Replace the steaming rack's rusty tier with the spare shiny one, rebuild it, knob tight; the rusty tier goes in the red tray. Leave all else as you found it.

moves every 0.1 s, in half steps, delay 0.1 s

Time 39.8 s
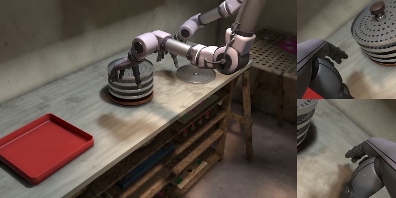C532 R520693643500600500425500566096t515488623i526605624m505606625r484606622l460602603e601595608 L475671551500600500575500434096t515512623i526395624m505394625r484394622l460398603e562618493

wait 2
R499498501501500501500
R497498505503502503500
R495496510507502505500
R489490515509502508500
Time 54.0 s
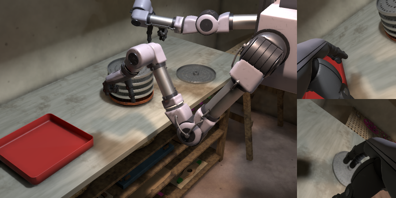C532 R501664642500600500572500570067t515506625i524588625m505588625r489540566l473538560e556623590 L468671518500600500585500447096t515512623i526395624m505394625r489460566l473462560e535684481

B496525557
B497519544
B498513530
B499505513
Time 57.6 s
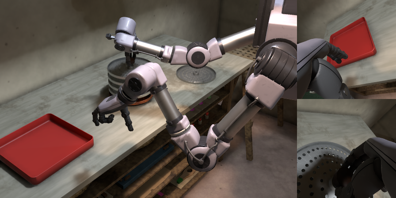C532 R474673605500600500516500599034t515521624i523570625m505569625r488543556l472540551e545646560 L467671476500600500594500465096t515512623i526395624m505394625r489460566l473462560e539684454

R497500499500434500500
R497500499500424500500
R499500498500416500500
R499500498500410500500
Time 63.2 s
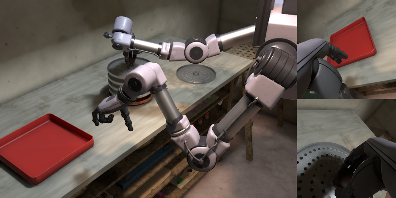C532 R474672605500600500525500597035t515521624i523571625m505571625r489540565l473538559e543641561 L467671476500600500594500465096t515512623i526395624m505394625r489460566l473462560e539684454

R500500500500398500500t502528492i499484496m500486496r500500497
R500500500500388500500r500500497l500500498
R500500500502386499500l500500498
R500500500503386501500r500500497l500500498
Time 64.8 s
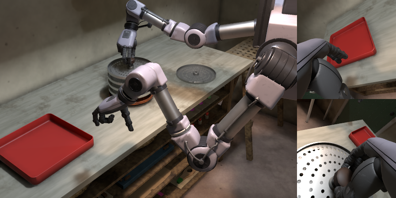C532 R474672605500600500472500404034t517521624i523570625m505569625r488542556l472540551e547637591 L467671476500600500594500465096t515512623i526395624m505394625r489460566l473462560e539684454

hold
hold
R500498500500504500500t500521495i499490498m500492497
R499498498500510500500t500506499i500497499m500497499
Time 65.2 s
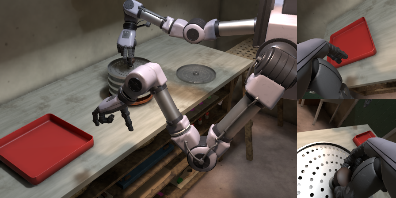C532 R474672605500600501477500403034t516521624i523570625m505570625r488542556l472540551e546632591 L467671476500600500594500465096t515512623i526395624m505394625r489460566l473462560e539684454

R497498499499520498500t500499500i500501500m500501500
R498498501497532499500
R498498501497556499500i500501500m500501500
R500500500499578498500t501500500i500501500m500501500
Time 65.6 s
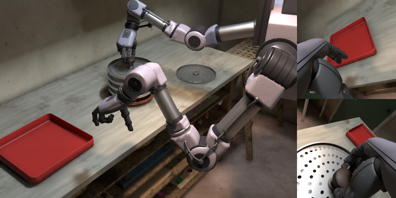C532 R474672605500600500458500409038t516518625i523572625m505571625r488542556l472540551e548640591 L467671476500600500594500465096t515512623i526395624m505394625r489460566l473462560e539684453

R502502499500594500500t501498500i500503500m500503500
R502502499500606500500t500494500i501507500m500507500r500499503l500499503
R499502498500610500500t499495500m500507500r500499505l500499504
R498500501500616500500t499498500r500498506l501498505
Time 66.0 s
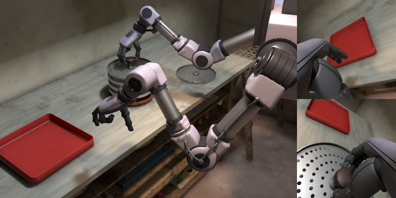C532 R474672605501600500408501462046t516515625i523577625m505576625r488542558l473539553e556659584 L467671476500600500594500465096t515512623i526395624m505394625r489460566l473462560e539684453

R500498500500614500500t499501500r500499506l500499505
R500498500502614499500
R498500501502614499500r500500503
R498500501502614499500l500500501
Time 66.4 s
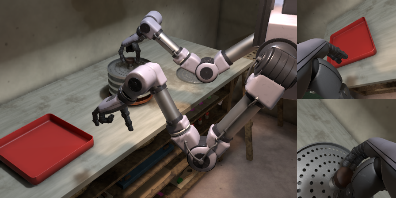C532 R474672605500600499411501547050t515514625i523579625m505579625r489540565l473538558e557665566 L467671476500600500594500465096t515512623i526395624m505394625r489460566l473462560e539684454

R498498501501612497500l500500501
R497498499501614497500
R497498499501614497500
R498498501501610497500
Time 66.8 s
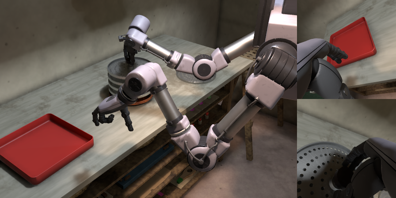C532 R474672605500600499478501598049t515514625i523579625m505579625r489540566l473538559e552658557 L467671476500600500594500465096t515512623i526395624m505394625r489460566l473462560e539684454

R501498502502596499500
R501498502502576499500
R500498500500558500500
R500498500500544500500
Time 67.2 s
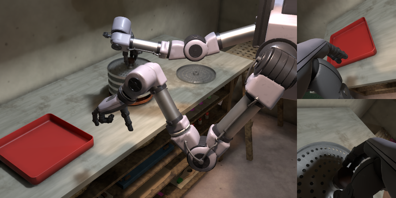C532 R474672605500600500542500591049t515514625i523579625m505579625r489540566l473538559e542639562 L467671476500600500594500465096t515512623i526395624m505394625r489460566l473462560e539684454

R503498501500526500500
hold
hold
hold
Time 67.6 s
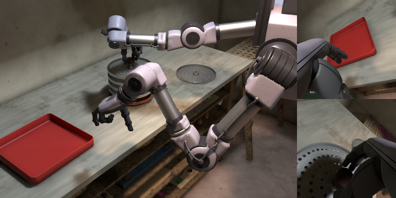C532 R474672605500600500556500583049t515514625i523579625m505579625r489540566l473538559e539626565 L467671476500600500594500465096t515512623i526395624m505394625r489460566l473462560e539684454

Rt500502500i500498500m500498500
R500502500500496500500t500506500i499494500m500494500
R499502498500492500500t500509500i499491500m500491500
R499500498500490500500t500511500i499489500m500489500
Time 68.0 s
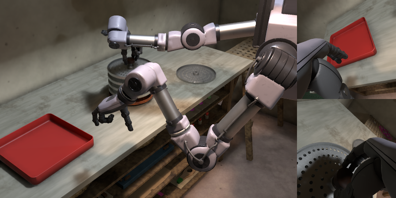C532 R474672605500600500555500584043t515518625i523575625m505575625r489540566l473538559e539628564 L467671476500600500594500465096t515512623i526395624m505394625r489460566l473462560e539684454

R500500500500484500500t500502500i500499500m500500499
R500500500500472500500t500512497i500496498m500497498r500500498l500500498
R497500499500448500500t501523493i499491497m500492496r500500497
R500500500500426500500t502527492i499488497m500489496l500500497
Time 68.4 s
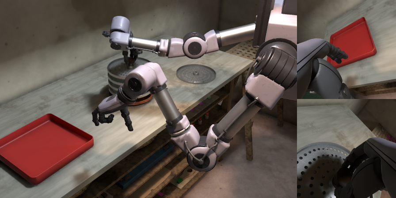C532 R474672605500600500539500592036t516521624i523572625m505572625r489540565l473538559e541636563 L467671476500600500594500465096t515512623i526395624m505394625r489460566l473462560e539684454

R500500500500408500500i499487497m500488496r500500497
R501498502502396499500t502527492i499485497m500486496r500500497l500500498
R501498502502390499500l500500498
R500498500500388500500r500500497l500500498
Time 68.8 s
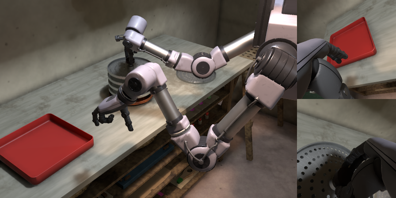C532 R474672605500600500468501595034t515522624i523572625m505571625r489540561l473538556e550656557 L467671476500600500594500465096t515512623i526395624m505394625r489460566l473462560e539684453

R500498500500388500500
R500500500500386500500r500501497l500501498
R498500501500386500500
R498498501500386500500
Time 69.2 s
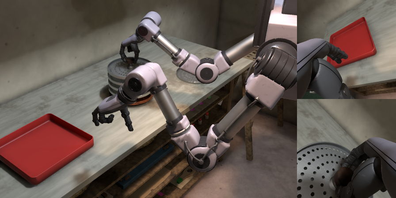C532 R474672605501600500407500538034t515522624i523571625m505571625r488541558l473538553e556665563 L467671476500600500594500465096t515512623i526395624m505394625r489460566l473462560e539684453

R500498500498386501500t503528491r500501499l500501498
R500496500498386501500
R498496501497384499500
R497494499497386499500
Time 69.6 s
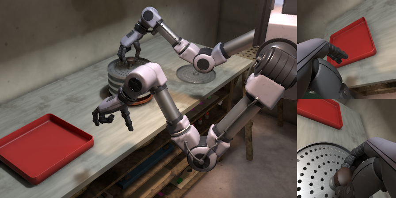C532 R474672605500600501411501455034t515522624i523571625m505571625r488542556l472539551e557662581 L467671476500600500594500465096t515512623i526395624m505394625r489460566l473462560e539684453

R499492498497396499500
R499492498497418499500
R497492499498430501500
R499492498498452501500
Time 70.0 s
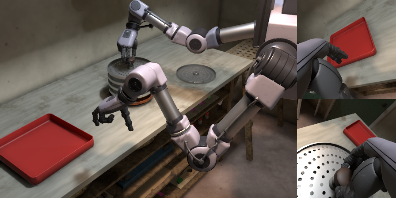C532 R474672605500600501462500408034t516521624i523571625m505570625r488542556l472539551e549643591 L467671476500600500594500465096t515512623i526395624m505394625r489460566l473462560e539684454

R499492498500478500500
hold
hold
Rt501527492i499487497m500489496r500501499l500501500
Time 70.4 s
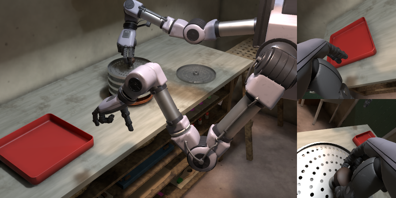C532 R474672605499600500477500403034t516521624i523571625m505570625r488542556l472539551e546632591 L467671476500600500594500465096t515512623i526395624m505394625r489460566l473462560e539684454

R499492498499504498500t500513497i500494498m500494498
R499494498499510498500t501500500i500501500m500499500r500499500l500499500
R497494499500518500500t501500500m500501500r500499501l500499500
R497496499500532500500t501500500
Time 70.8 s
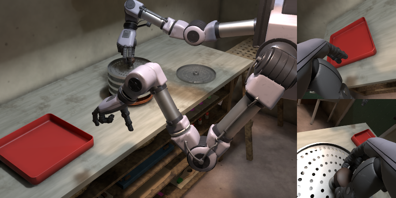C532 R474672605500600500472500404037t515519625i523571625m505571625r488542556l472539551e546634591 L467671476500600500594500465096t515512623i526395624m505394625r489460566l473462560e539684454

R500500500499556498500t500501500i500501500m500502500
R502504499499578498500t500500499i500502500m500502500
R502504499498594501500t500496499i501506500m500505500r500500501l500500501
R499502498499604503500t500494500i501506500m500506500r500499505l500499504
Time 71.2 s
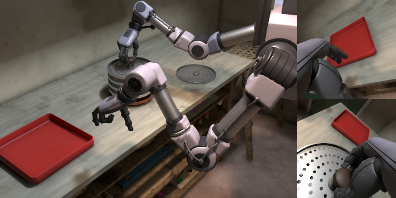C532 R474671605501600500431501428040t516518624i523573625m505573625r488542557l472539551e552649589 L467671476500600500594500465096t515512623i526395624m505394625r489460566l473462560e539684453

R498500501500612500500t500496500r500498506l500498505
R498502501500614500500r500498506l500499505
R498502501500618500500t499501500r500499505l500500504
R500500500502616499500r500500503l500500503
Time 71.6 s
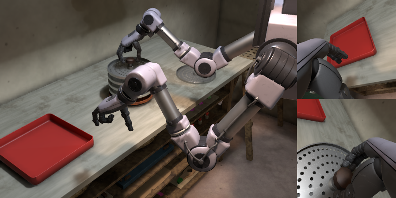C532 R474672605500600499400500504050t516514624i523579625m505578625r489540563l473538557e557664576 L467671476500600500594500465096t515512623i526395624m505394625r489460566l473462560e539684454

R500500500501616497500
R498500501501614497500
R497498499502614499500r500500501
R497498499501614497500
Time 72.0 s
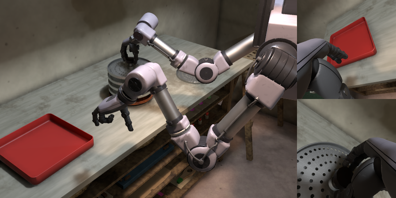C532 R474672605500600498440501580049t515515624i523579625m505578625r489540565l473538559e555663559 L467671476500600500594500465096t515512623i526395624m505394625r489460566l473462560e539684454

R497498499501610497500
R498498501501608497500
R500498500502596499500
R501498502502576499500
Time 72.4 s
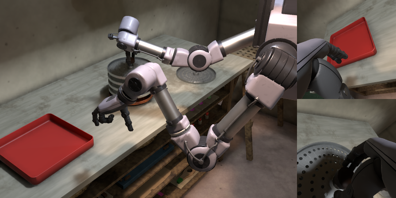C532 R474672605500600499518501598049t515515624i523579625m505578625r489540566l473538559e546649559 L467671476500600500594500465096t515512623i526395624m505394625r489460566l473462560e539684454

R501498502500558500500
R503500501500546500500
R503500501500526500500
R502500499
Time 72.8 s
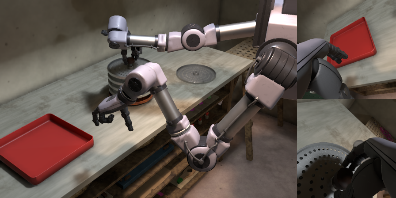C532 R474672606500600501556500583049t515515624i523579625m505578625r489540566l473538559e539628564 L467671476500600500594500465096t515512623i526395624m505394625r489460566l473462560e539684454

hold
hold
R498500501500498500500t500503500i500498500m500498500
R500500500500496500500t500506500i499494500m500494500
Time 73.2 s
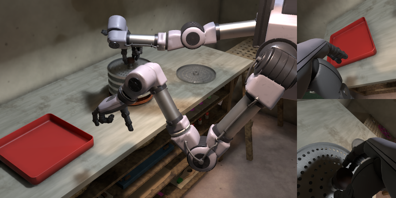C532 R474672605500600500556500583049t515515624i523579625m505578625r489540566l473538559e539627565 L467671476500600500594500465096t515512623i526395624m505394625r489460566l473462560e539684453

R500500500499492498500t500509500i499491500m500491500
R500500500500490500500t500511500i499489500m500489500
R498500501500484500500t500502500i500501500m500501500
R500502500500472500500t501512497i500497499m500498498r500501498l500500499
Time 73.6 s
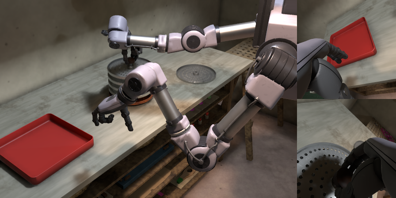C532 R474672605500600500551500586036t515520625i523571626m505571626r489540566l473538559e540630564 L467671476500600500594500465096t515512623i526395624m505394625r489460566l473462560e539684454

R499502498500448500500t502523493i499492497m500493496r500500497l500500497
R500502500500424500500t502527492i499488497m500489496
R501500502500408500500t502527492i499485496m500485495r500500497
R501500502500398500500r500500497l500500498
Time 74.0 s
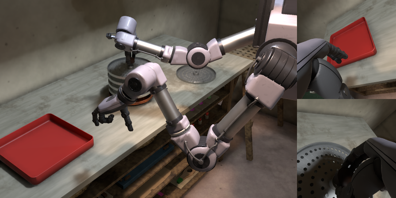C532 R474672605500600499508501600035t515522624i523572625m505572624r489540563l473538556e545646560 L467671476500600500594500465096t515512623i526395624m505394625r489460566l473462560e539684453

R501500502500388500500i499486497m500486496l500500498
R501500502503386501500r500500497l500500498
R501500502503388501500l500501498
R500500500500386500500
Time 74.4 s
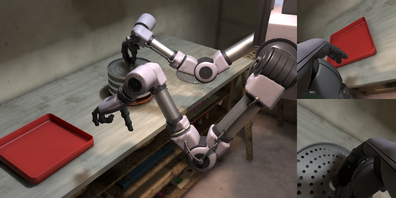C532 R474672605500600500432500573034t515522624i523571625m505571625r489540560l473538554e554662558 L467671476500600500594500465096t515512623i526395624m505394625r489460566l473462560e539684453

R498500501500386500500r500501497l500501498
R498500501500386500500
R500498500498386501500
R498498501498388501500t501528492r500501499l500501499
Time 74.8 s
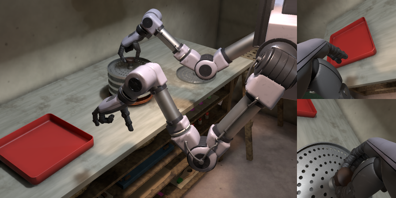C532 R474672605501600501400501496034t515522624i523571625m505571625r488541557l473539552e557665571 L467671476500600500594500465096t515512623i526395624m505394625r489460566l473462560e539684453

R498496501498386501500
R498496501497384499500
R498494501497396499500
R498492501498416501500
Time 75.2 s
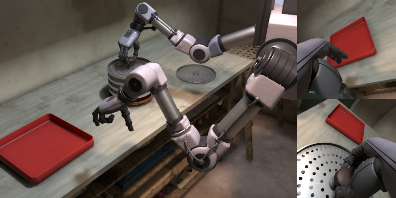C532 R474672605500600501437501422034t515522624i523571625m505571625r488542556l472540551e553653588 L467671476500600500594500465096t515512623i526395624m505394625r489460566l473462560e539684453

R498492501498432501500
R497492499497452499500
hold
hold
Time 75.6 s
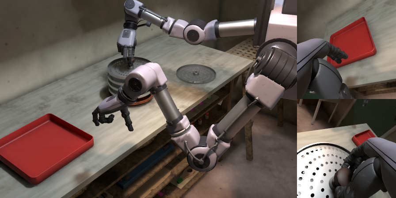C532 R475671605500600500477500403034t515522624i523571625m505571625r488542556l472540551e546633591 L467671476500600500594500465096t515512623i526395624m505394625r489460566l473462560e539684454

hold
Rt502527492i499488497m500488496r500501500l500501499
R497494499500504500500t501513497i500494499m500494498l500501500
R497494499500508500500t500499500i500501500m500499500r500499500l500499500
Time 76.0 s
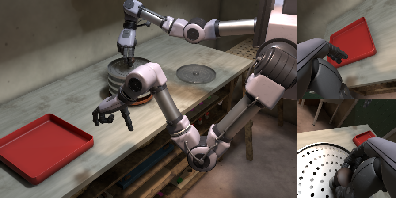C532 R475672605500600500476500403034t515522624i523571625m505571625r488542556l472540551e546632591 L467671476500600500594500465096t515512623i526395624m505394625r489460566l473462560e539684454

R497494499498518501500m500501500r500499500l500499501
R497496499498532501500i500501500
R500500500499558498500t500501500i500501500m500502500
R502504499499580498500t500500499i500502500m500502500
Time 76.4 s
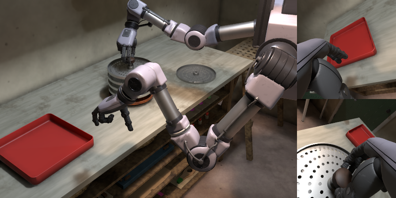C532 R474671605500600500458500409039t515519624i523573625m505572625r488542556l472539552e548639591 L467671476500600500594500465096t515512623i526395624m505394625r489460566l473462560e539684453

R499504498500594500500t500495500i501505500m500505500r500500501
R499502498500606500500t501494500i501506500m500505500r500499505l500499504
R498500501498614501500t501496500i500504500l500498505
R498500501501614502500t500499500m500502500r500499506l500498505
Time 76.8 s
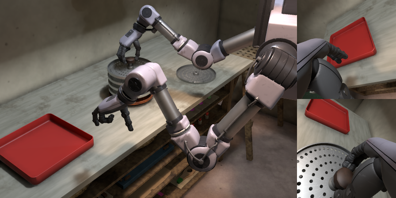C532 R474672605501600500408501461048t515514624i523578625m505577625r488541559l473539554e556659584 L467671476500600500594500465096t515512623i526395624m505394625r489460566l473462560e539684453

R500500500500616500500r500499505l500499504
R500500500500614500500r500500504l500500503
R498500501502614499500r500500503
R498500501503614497500
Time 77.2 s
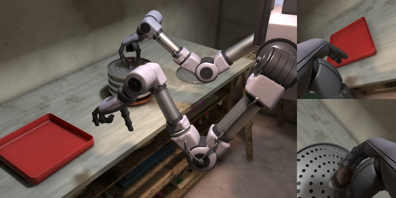C532 R474672605499600499411500546049t515514624i523579625m505578625r489540565l473537559e557665566 L467671476500600500594500465096t515512623i526395624m505394625r489460566l473462560e539684454

R497498499501616497500
R497498499501616497500
R498498501501612497500
R498498501502608499500
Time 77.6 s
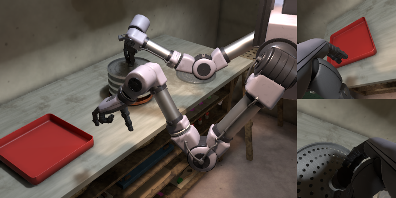C532 R474672605500600499478501597049t515514624i523579625m505578625r489540566l473538559e551658557 L467671476500600500594500465096t515512623i526395624m505394625r489460566l473462560e539684454

R500498500502598499500
R500498500502576499500
R501498502500558500500
R503500501498546501500
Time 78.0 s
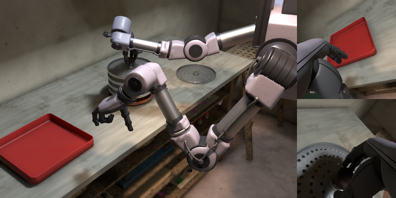C532 R474672605500600500542500591049t515514624i523579625m505578625r489540566l473538559e542639562 L467671476500600500594500465096t515512623i526395624m505394625r489460566l473462560e539684454

R502500499500526500500
R500500500
hold
hold
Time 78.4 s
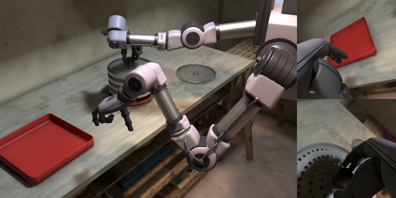C532 R474672605500600501556500583049t515514624i523579625m505578625r489540566l473538559e539626565 L467671476500600500594500465096t515512623i526395624m505394625r489460566l473462560e539684454

R500500500t500503500i500498500m500498500
R500500500499496498500t500506500i499494500m500494500
R500500500499492498500t500509500i499491500m500491500
R500500500500490500500t500511500i499489500m500489500
